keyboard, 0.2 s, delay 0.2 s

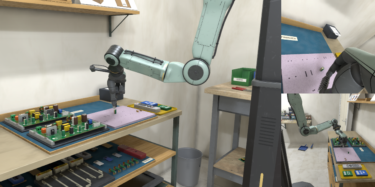R -122 306 1257, 1 100 3, 2 -3 100, 20, tips 19 29 148, 20 83 150, 8 53 79, -13 49 71. Base. Camera 418, 0 21 98, 100 -1 0

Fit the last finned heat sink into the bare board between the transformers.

> a14 f1 s17 q14 x15 middle 0 1 -1 ring 0 1 -1
